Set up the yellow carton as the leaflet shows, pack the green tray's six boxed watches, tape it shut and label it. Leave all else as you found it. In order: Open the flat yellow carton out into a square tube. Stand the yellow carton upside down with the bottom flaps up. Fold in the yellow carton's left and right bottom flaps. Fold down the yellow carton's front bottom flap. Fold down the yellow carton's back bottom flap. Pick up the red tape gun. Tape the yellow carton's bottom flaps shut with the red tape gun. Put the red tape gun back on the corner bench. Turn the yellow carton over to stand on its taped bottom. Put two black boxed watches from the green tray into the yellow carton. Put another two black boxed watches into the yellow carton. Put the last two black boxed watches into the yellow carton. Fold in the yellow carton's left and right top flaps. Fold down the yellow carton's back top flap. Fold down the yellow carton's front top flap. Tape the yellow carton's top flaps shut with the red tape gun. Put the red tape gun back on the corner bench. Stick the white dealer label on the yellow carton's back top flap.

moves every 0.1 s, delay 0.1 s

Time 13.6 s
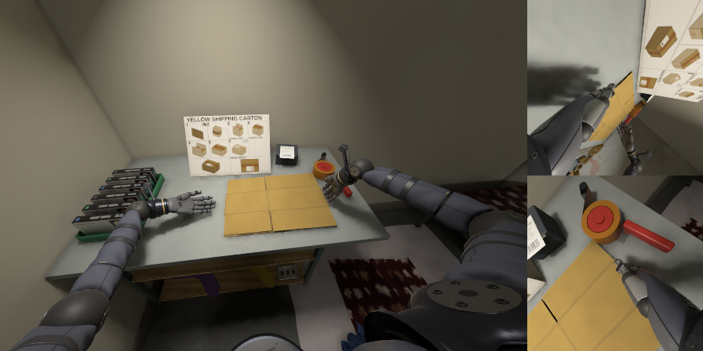C542 R556633383419557513556571543029t556604575i526641600m505653602r482646596l460620588e620577295 L444625372589463528476411460028t555396574i526359600m504348604r483356598l461379588e411606271 E481541

R497492498498499516500 Lr499498497
R502493499498499517500r499500500 Lr499499498
R504494501498500517500r499499502 L500500500
R505495501498500517500m499499501
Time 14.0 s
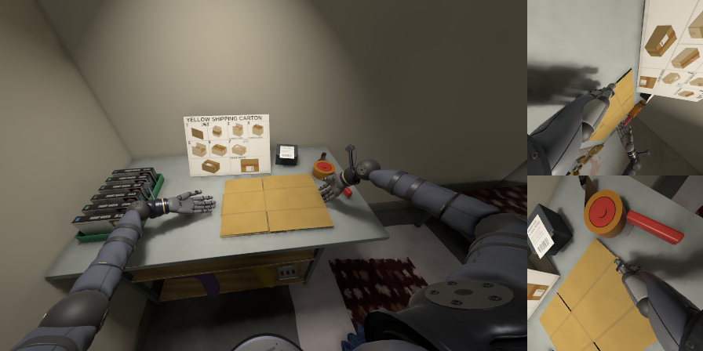C542 R554629382409539511540582541029t556604575i526641600m505654601r482646595l460621588e621577293 L444625372589463528476411460028t555396574i526359600m504347602r483355597l461379588e411606270 E481541

R505496501498500517500m499499502
R505497500499500516500r499498502 L502500500
R505498500499500515500 L507500501
R501499500499500512500m500497503 L509500501r499500500
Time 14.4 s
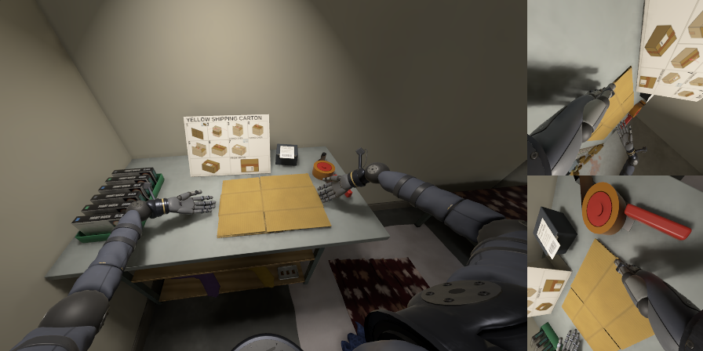C542 R557626382402518512521589539029t556604575i526641600m504654602r482645597l460621588e621579291 L444625372589463528476412460028t555396574i526359600m504347602r482354596l461379587e411607270 E481541

R496500500499500508500m500496504r499499501 L509500501
R492498499m500497503 L506500500
R489495498500499500500m499499500 L505501500r500500501
R488492499500499499500m499499501r499498502 Lm499501501
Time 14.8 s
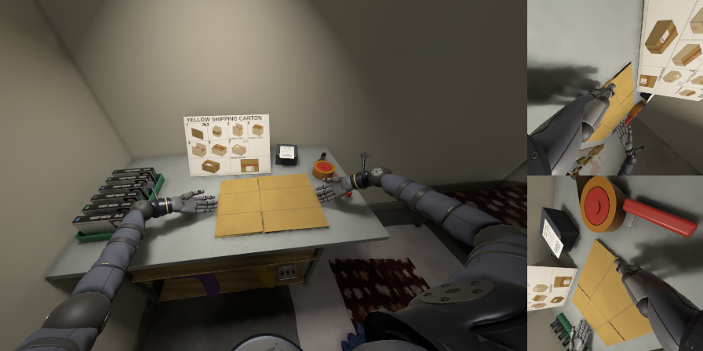C542 R557625382401508512512591539029t556604575i526641600m505654601r483646596l460621588e621581290 L447625373589464528477411460029t555396574i526359600m505346601r483354596l461379587e411608270 E481541

R487490499500499498500m499497503r499497504 Lr499501501
R486493499m499497504 L506501501m498501502r498502502
R485495499500499501500m499496505 L508500501m498501502
R483499498 L510500501m498501501r497500500
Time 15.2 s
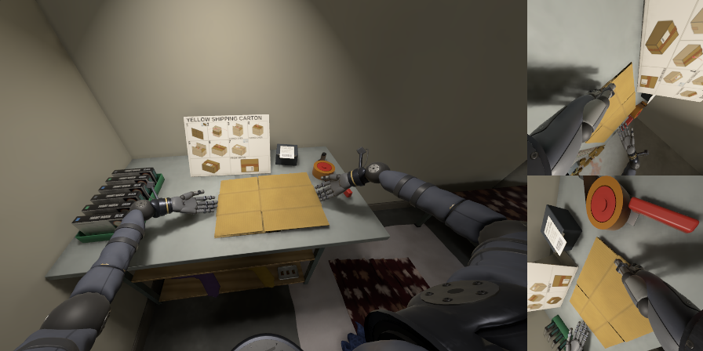C542 R554622382402514512517590539031t556604575i526641600m504658596r482649592l460621588e621578291 L447625373589465529478411461028t555396574i526359600m505347602r484355597l461378587e411608270 E481541

R481499498 L511501501m498501501
R482499498 L511501501m497501501
R484499499m499491512r500490514l500502497
R486500499m499488515r499488516 Lr496501500
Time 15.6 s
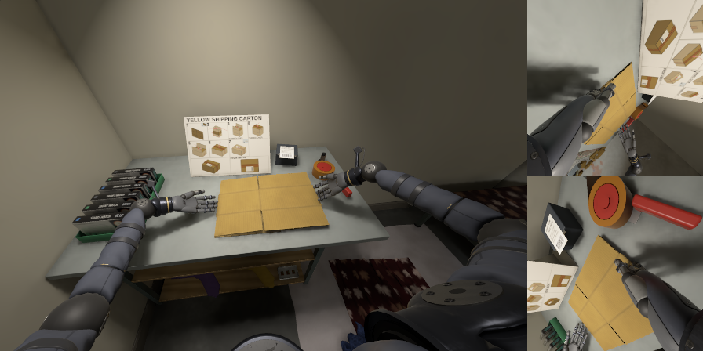C542 R551622382402517512521589540033t556604575i526641600m505662591r482653586l460621588e621578292 L448625373590467529480410461029t555396574i526359600m506346601r484354596l461378587e411608270 E481541

Rm499487516r499487517 Ll499498497
R487493499499498504500m499486517r499486518 L507502500m496502503r496502502
R485481499500498499500m498485518r499485518 L504502500r496502502
R482472498500498495500m498484518r499484518 L502502499m496502502
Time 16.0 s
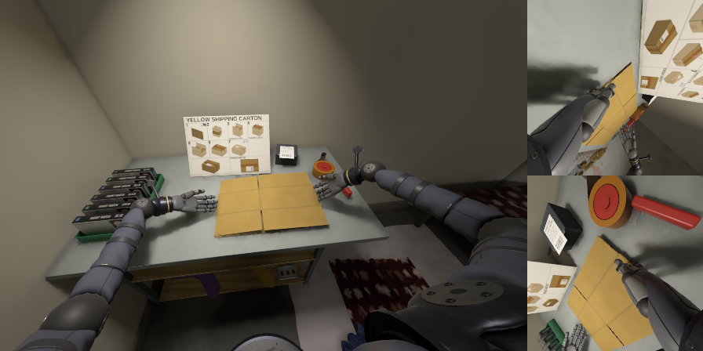C542 R551622382403519513523589540032t556604575i526641600m505660593r483652588l461621588e621577292 L447625373590468529481410461029t555396574i526359600m506346601r483354595l460378587e410608269 E481541

R478470497500499493500m498485516r499484517 L501502499m496502502r496502502
R475471497500499492500m499485515r499483515 L502501499m496501501r496502503
R472474498501498492500m499485514r500485513 L503499499r496502503
R471476498501499492500m499488511 Lm496500499r496501502
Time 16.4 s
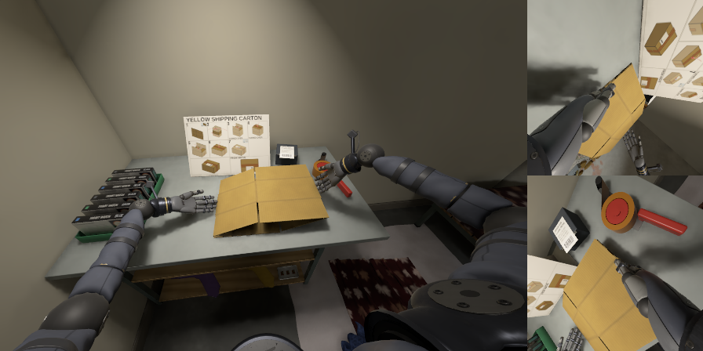C542 R546611381407536513538583540028t556604575i526641600m504651604r482643600l461621588e621572295 L446625373590467529480411460028t555396574i526359600m505348604r482355597l460378587e411607269 E481541

R470478497500499493500m499491508r500489509 Lm496500499
R469480496500499494500r500491507 Li500498497m496500499
R469481496500499495500r500493506 L505499500r497504504
R476486497500499497500m498495505r500495505 Lr497505505
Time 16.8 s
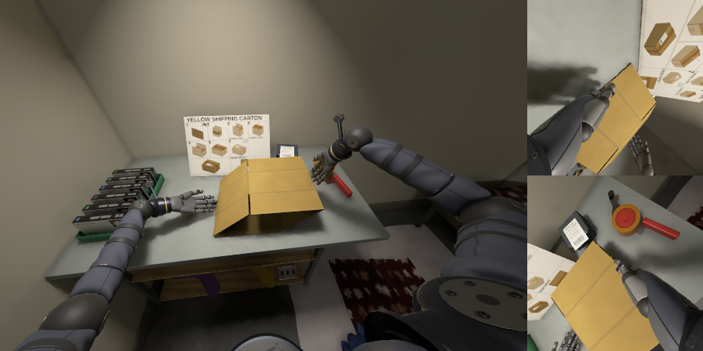C542 R537601381415550514551575542025t556604575i526641600m505646609r483637605l461621588e616573302 L446625373590466529479411460027t555396574i526359600m504349605r482354597l460378587e411607269 E481541

R486493499m498496504r499496504 Lm498498496r497505504
Rm498497503r499497502 Lm498498495r497502501
Rm498498501r499499501 Lm498497494
Rm499499500r499500500 Lm498496493
